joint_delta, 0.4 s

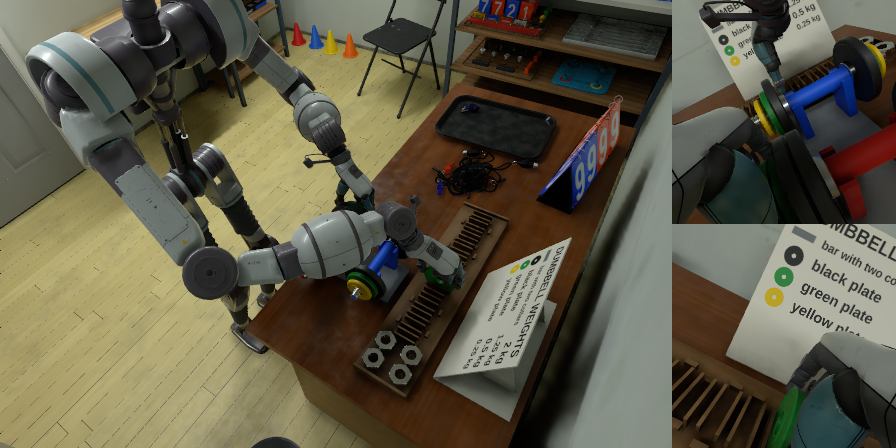R joints 62 13 -71 77 21 -65 68, 772 117 70, 0 14 -99, 100 -2 0, 56, tips 21 6 154, 22 110 155, 8 55 80. L joints 3 39 -20 133 15 -72 42, 457 184 92, 0 -14 -99, -100 1 0, 72, tips 21 5 153, 21 -121 155, 9 -54 92. Torso joints 551. Base. Camera 990 -549 1090, -42 50 -75, 82 56 -9

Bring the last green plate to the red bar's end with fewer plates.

R504503505514504487498485t502541495i504459495m500500500 L499500500501499500500501t500500500i500500500m500500501 B500500500
